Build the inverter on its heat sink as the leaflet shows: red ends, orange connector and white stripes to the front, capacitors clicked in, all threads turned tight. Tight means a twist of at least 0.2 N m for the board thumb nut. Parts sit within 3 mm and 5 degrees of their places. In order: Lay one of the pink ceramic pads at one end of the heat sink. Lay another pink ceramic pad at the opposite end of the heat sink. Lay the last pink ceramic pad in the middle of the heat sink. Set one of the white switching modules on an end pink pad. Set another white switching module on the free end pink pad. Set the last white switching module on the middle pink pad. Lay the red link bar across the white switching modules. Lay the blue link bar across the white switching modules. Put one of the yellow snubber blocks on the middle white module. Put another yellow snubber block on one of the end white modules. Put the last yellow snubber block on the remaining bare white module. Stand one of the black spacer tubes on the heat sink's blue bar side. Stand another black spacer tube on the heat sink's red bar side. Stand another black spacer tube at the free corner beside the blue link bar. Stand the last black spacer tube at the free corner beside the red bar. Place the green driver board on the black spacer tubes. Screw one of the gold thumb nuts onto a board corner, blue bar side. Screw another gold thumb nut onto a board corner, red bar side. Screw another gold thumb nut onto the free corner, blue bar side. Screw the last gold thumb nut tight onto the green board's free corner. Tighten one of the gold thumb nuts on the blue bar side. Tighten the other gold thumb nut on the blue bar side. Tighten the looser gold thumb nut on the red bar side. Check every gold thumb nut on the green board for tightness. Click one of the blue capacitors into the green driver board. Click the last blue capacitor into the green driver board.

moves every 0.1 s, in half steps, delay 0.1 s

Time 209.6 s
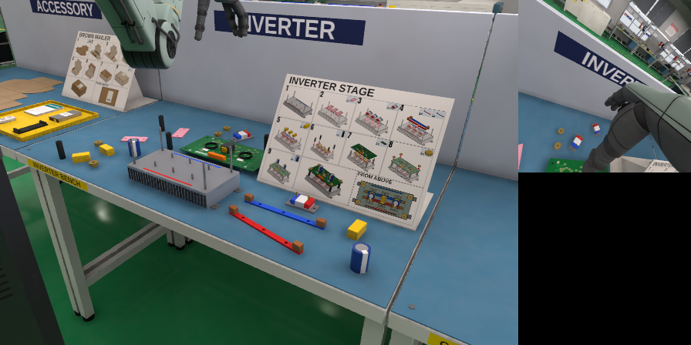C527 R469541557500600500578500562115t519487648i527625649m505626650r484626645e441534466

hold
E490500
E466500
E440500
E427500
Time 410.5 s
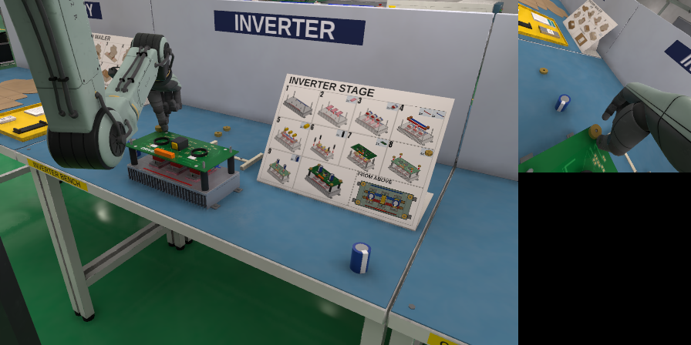C527 R430596512500600504497496600022t512527649i520584650m508552589r487548580e430559396

R476498531t507501500
R491500542t507505500
R513500540t504509499
R533498530t500511499
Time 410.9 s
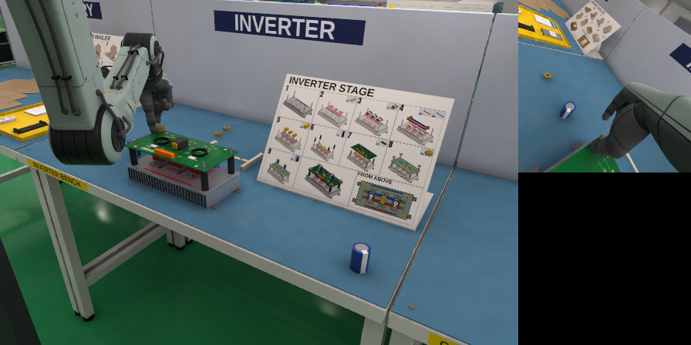C527 R425596518500600504497496600029t524520650i520584650m508552589r487548580e430559403

R542498509t495510498
R543500488t490506499
R529500468t489499500
R512502459t492494501
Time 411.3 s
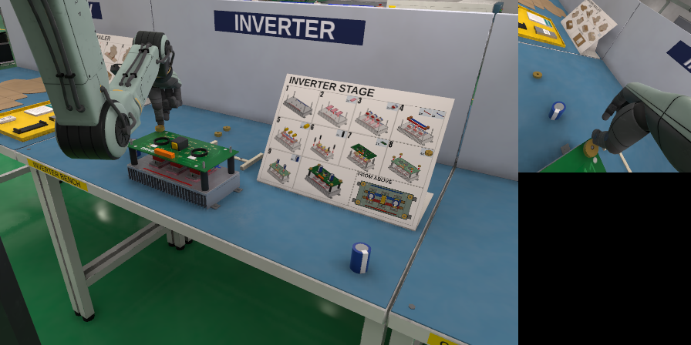C527 R433595519499600504497495600011t522538647i520584650m508552589r487548580e431559401

R487502462t495491502
R468502474t499490502
R462500496t502494501
R464500515t506497501
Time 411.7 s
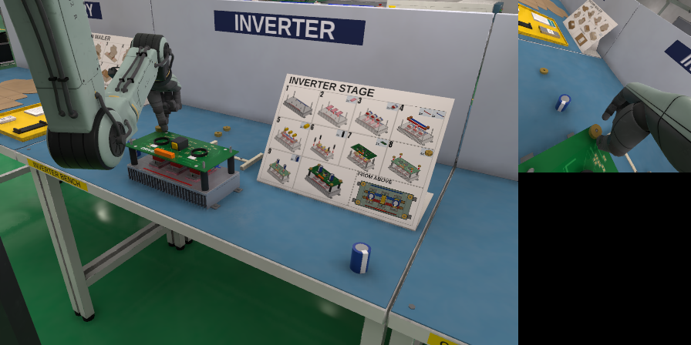C527 R430595512500600504497496600022t512527648i520584650m508552589r487548580e430559396

R476500531t508501501
R491500542t507506500
R513498540t504510499
R533498530t500512498
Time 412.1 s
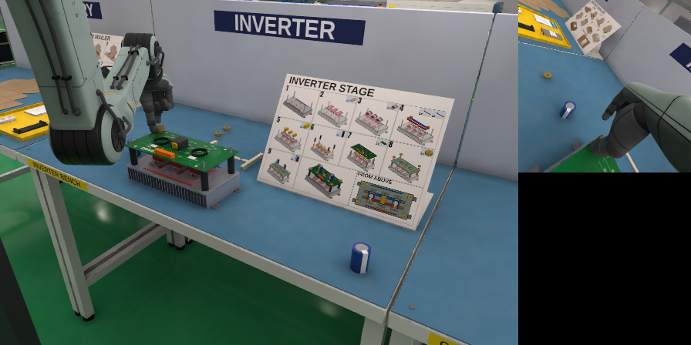C527 R425596518500600504497496600029t523520650i520584650m508552589r487548580e430559403

R543498510t495511498
R543498488t490506499
R529500468t490500500
R510502460t493495501
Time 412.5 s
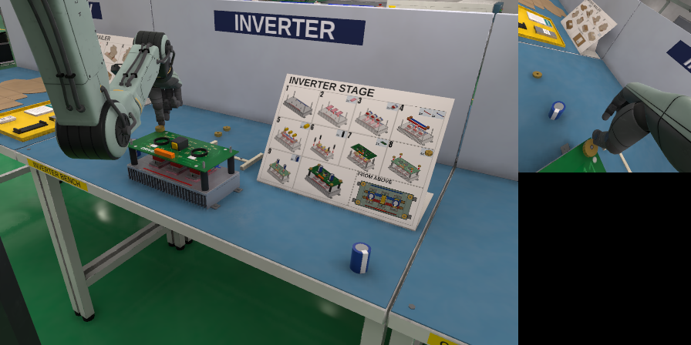C527 R433595519499600504497495600011t522538647i520584650m508552589r487548580e431559401

R485500464t496492502
R471502472t499490502
R478504477t503492501
R491504482t506496501
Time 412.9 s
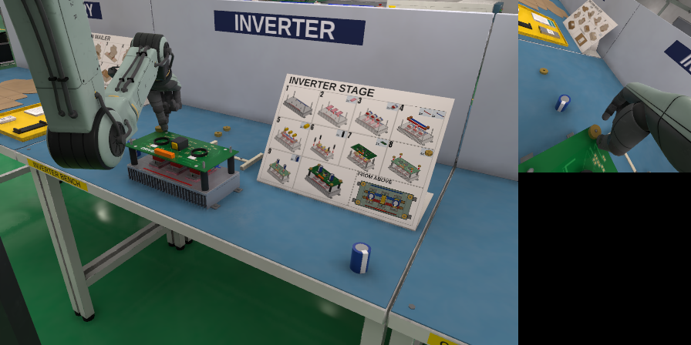C527 R430595511500600505497495600020t513529648i520584650m508552589r487548580e430560395

R497502490t504499500
Rt503501500
R502500499t502502500
Rt501502500
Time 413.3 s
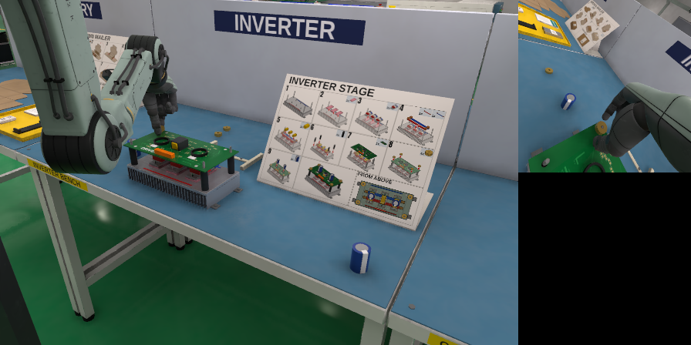C527 R429596509500600504497495600022t519527649i520584650m508552589r487548580e430560393

Rt500501500
hold
R499498506
R499496516
R490498520
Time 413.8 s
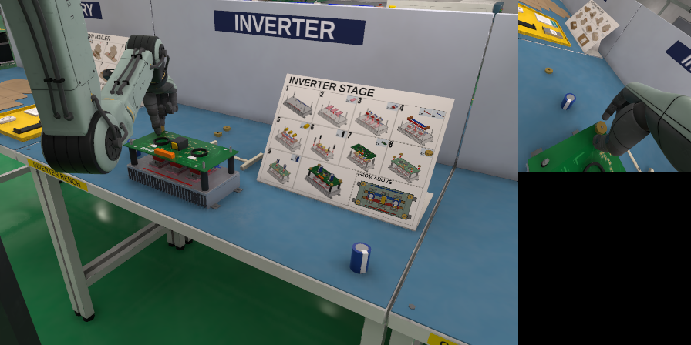C527 R429596510500600504497496600021t519528649i520584650m508552589r487548580e430560395

R476500521
R475500526
R485498536t502506500
R504498539t501508499
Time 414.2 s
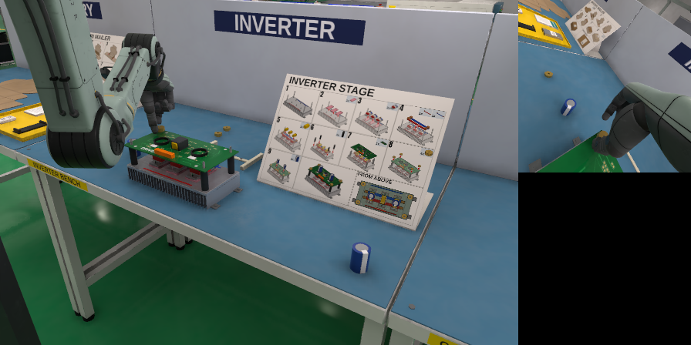C527 R425596515500600504497496600027t520522649i520584650m508552589r487548580e430559400

R526500535t499510499
R539500518t496508499
R544500495t493504499
R534500475t493500499
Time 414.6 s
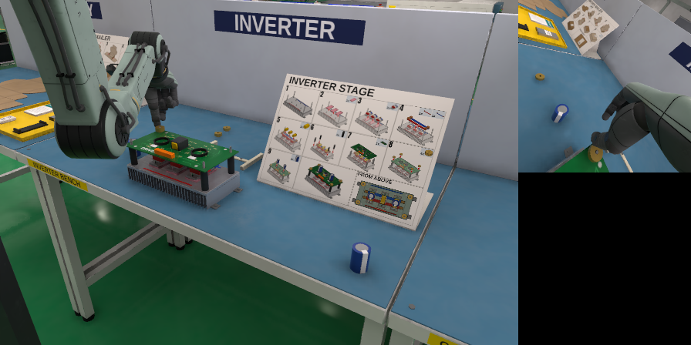C527 R430595521500600504497496600015t522534648i520584650m508552589r487548580e431558404

R515500464t496497500
R494500462t498495501
R477500470t500494501
R474502475t503494501
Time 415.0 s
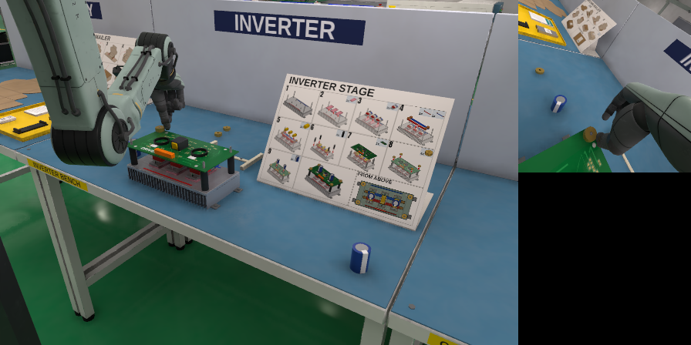C527 R432595513500600505497495600017t514532648i520584650m508552589r487548580e430559397

R484504479t506496501
R494504485t506499501
Rt502500500
R502500499
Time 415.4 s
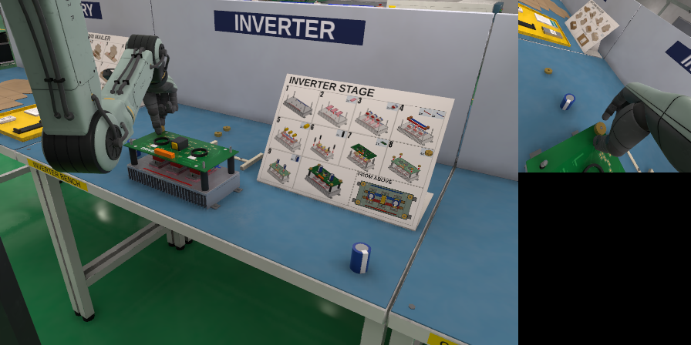C527 R429596509500600504497496600022t520527649i520584650m508552589r487548580e430560393

Rt500501500
hold
R495488504t500497500i500503500
R490468507t500494500i500506500
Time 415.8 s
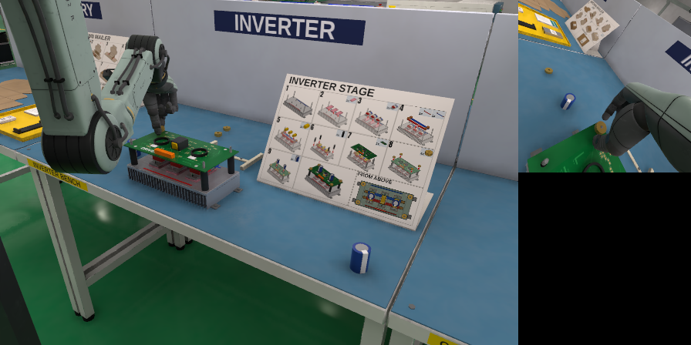C527 R429596509500600504497496600021t520528649i520584650m508552589r487548580e430560394

R471464524500498500500t500494500i500506500
R443478550500496500500t500496500i499504500
R424492569
R416498575500496500500
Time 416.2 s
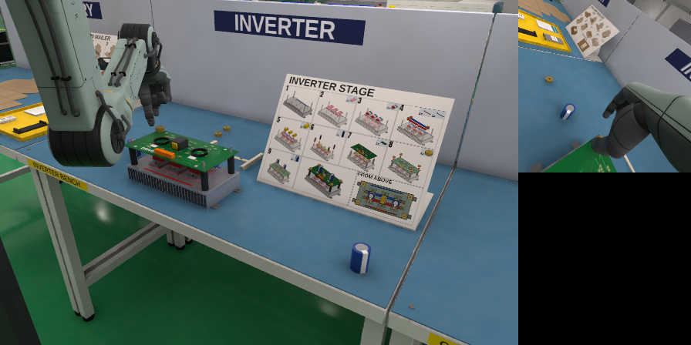C527 R420590517500600504495496600031t519522649i520591650m508552589r487548580e429558405

R414502575500494500500
R415502574
R415502574501496502500
R416504575501494502500
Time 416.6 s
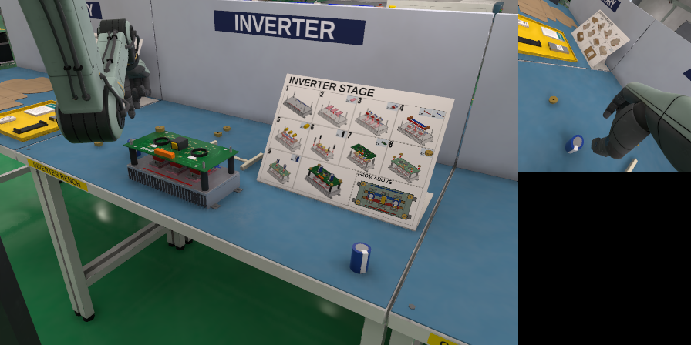C527 R401590534500600504492496600031t519521649i519591650m508552589r487548580e423553422

R421504572
R426504565503496500500
R438502554
R454502542501498502500
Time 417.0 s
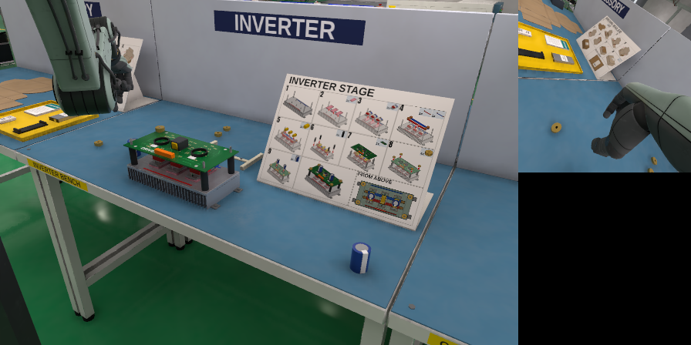C527 R384591549500600504489496599031t519521649i519591650m508552589r487548580e415546437

R472500526501498502500
R490500510
hold
hold
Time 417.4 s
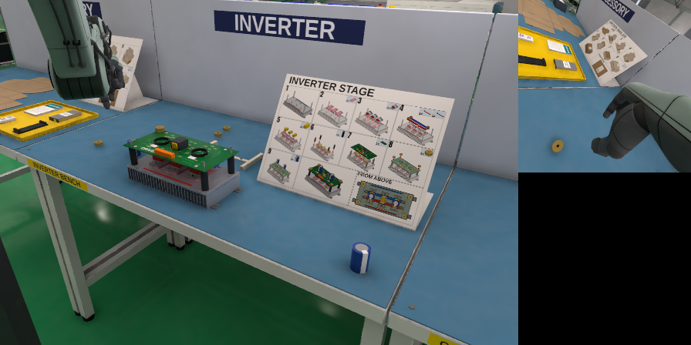C527 R379591554500600504488496599031t519521649i519591650m508552589r487548580e413543440

hold
R500500500
hold
R500500503
hold
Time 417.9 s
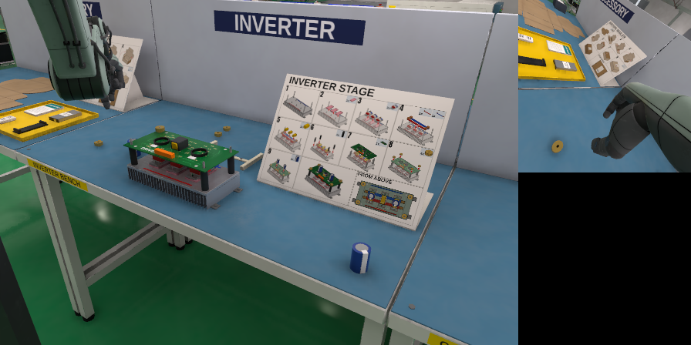C527 R379591554499600504488496599031t519521649i519591650m508552589r487548580e413543440

hold
hold
B496500500
B485500500
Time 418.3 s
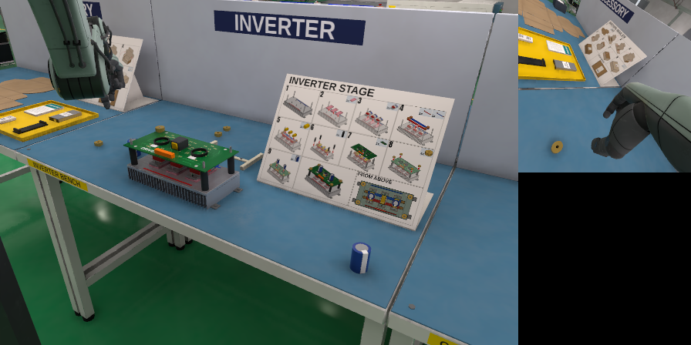C527 R379591554499600504488496599031t519521649i519591650m508552589r487548580e413543440

B472500501
B466500502
B469500502
B480500502
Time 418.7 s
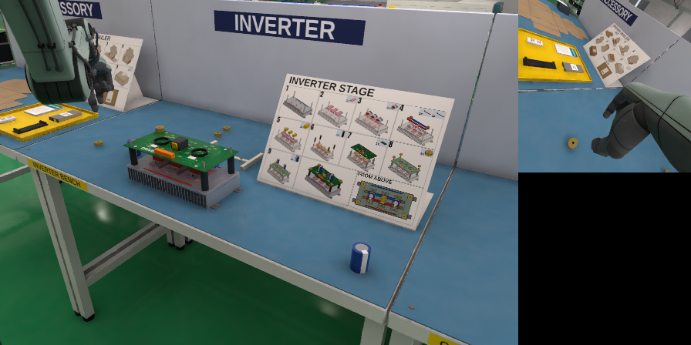C527 R369591544500600504488496599031t519521649i519591650m508552589r487548580e404543431

R506504505
hold
R506504505
hold
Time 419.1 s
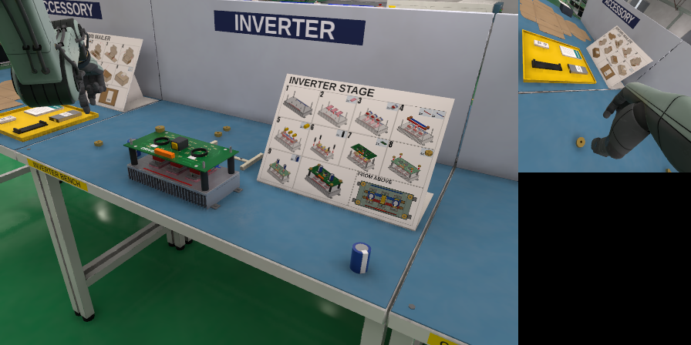C527 R368592544499600504487496599031t519521649i519591650m508552589r487548580e402543429

hold
hold
hold
hold
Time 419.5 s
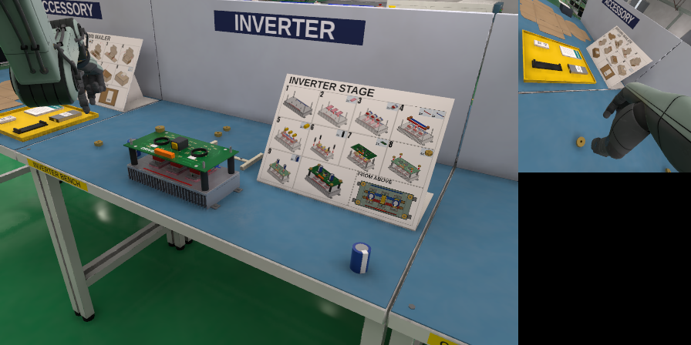C527 R368591543499600504488496599031t519521649i519591650m508552589r487548580e402543429

R503526500t500505500i500495500
R503554500t500507500i500493500
R504580499
R505594504t500505500i501493500
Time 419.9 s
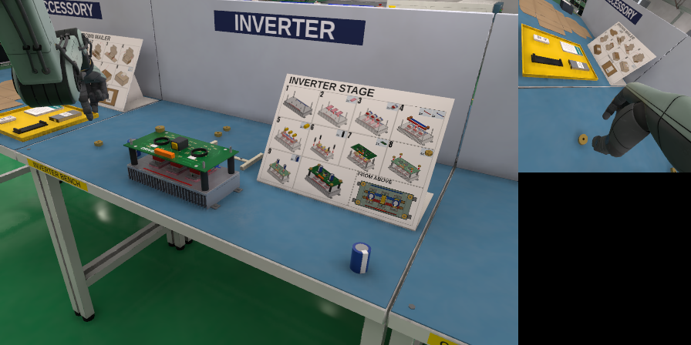C527 R368602543500600504487496599022t520527649i520585650m508552589r487548580e402543430

R504592502t500504500i501493500
R503578500t500504500i501493500
R500558497t500505500i501493500
R499540498t500505500i501494500
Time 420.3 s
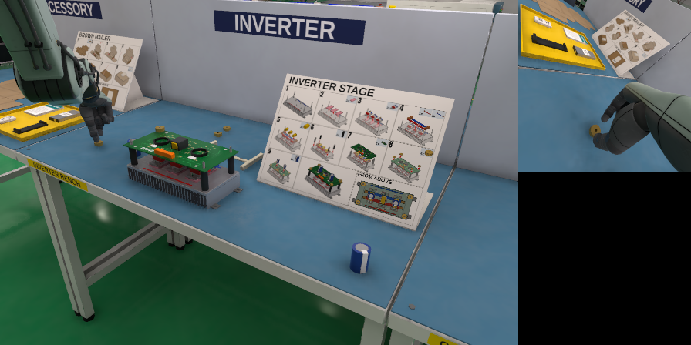C527 R369620543500600504487496599013t520532649i521576651m508552589r487548580e402541432

R500520500t500505500i501494500
R500506500t500501499i500497499
Rt500506498i500494498m500500499r500500499
Rt501510497i502490496m500499496r500500496
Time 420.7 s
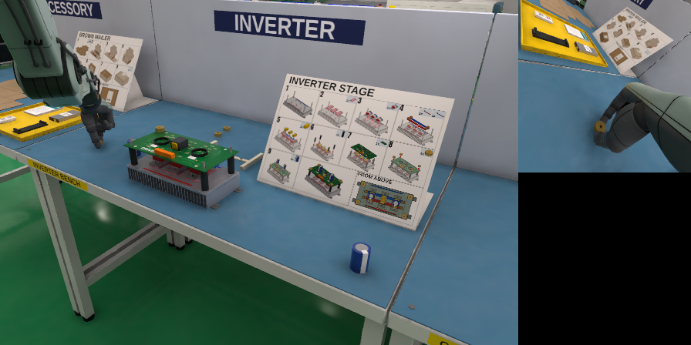C527 R369622544499600504488496599010t520534649i521574650m508552589r487548580e402541433

Rt501513497i502488496
Rm500500496r500500496
Ri501489497m500500496r500500497
Rm500500496r500500497
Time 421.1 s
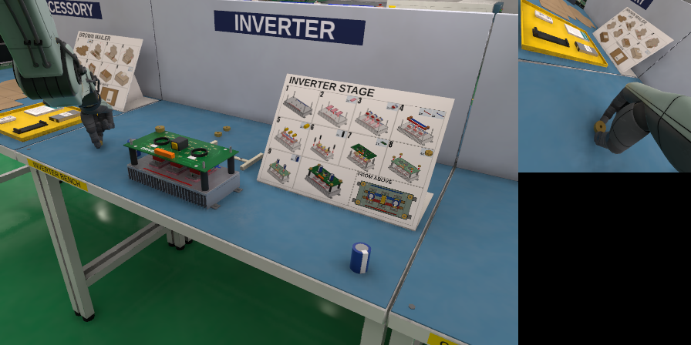C527 R369622544499600504488496599009t519534649i521573650m508552584r487549574e401541433

Rm500500496r500500497
Rm500500496r500501497
R502496499
R504482495m500501497r500501497
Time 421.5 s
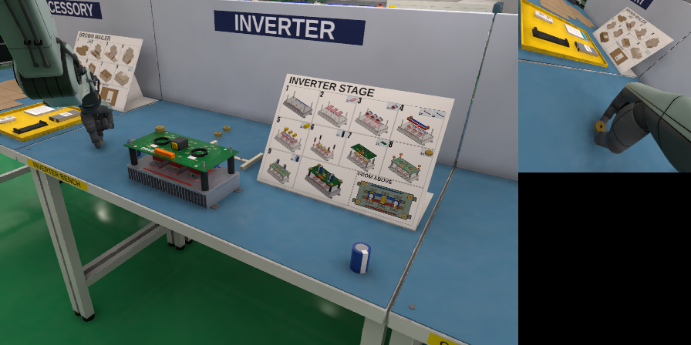C527 R369622543499600504488496599009t519535649i521573650m509552579r487549571e402541433

R510468487
R524464472500502500500
R538464454m500501498r500502498
R548464444500502500500
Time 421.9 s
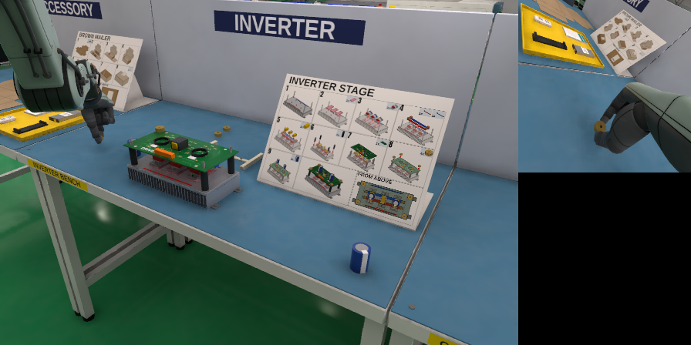C527 R374615538500600504488496599009t519535649i521573650m509553577r487551568e406547423

R553464438500504500500
R557462433
R561460427498504501500
R567458423
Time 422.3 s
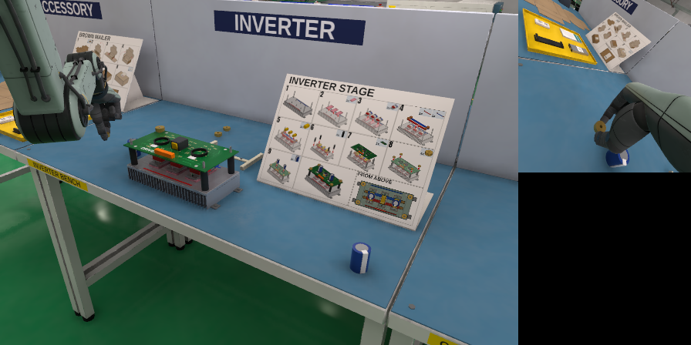C527 R386606523499600505491495599010t519535649i521573650m509554575r487552567e412555406

R571456417499504498500
R574454412499504498500
R574454412497504500500
R571456417497504500500
